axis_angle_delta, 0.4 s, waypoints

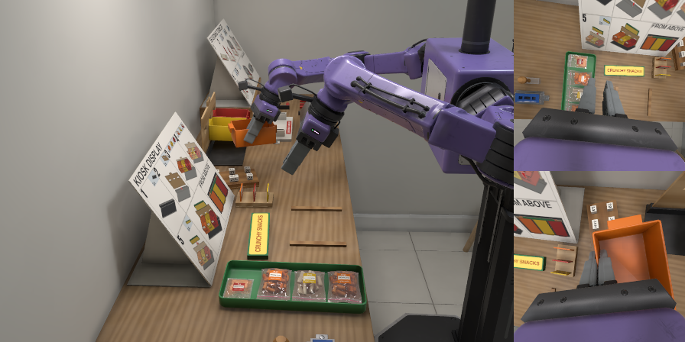R 612 -159 151, 48 15 -87, 30 -95 0, 7. L 470 288 273, 50 -5 -87, -9 -100 0, 18. Base. Camera 430 1259 725, 10 -90 -43, -99 -10 -3

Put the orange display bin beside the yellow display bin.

right position: 7.8 -9.6 -4.3; rotation: 0.00 -0.02 -1.00 14.9; gripper: 0.0
left position: 0.0 0.0 0.0
base: 0.0 0.0 0.0
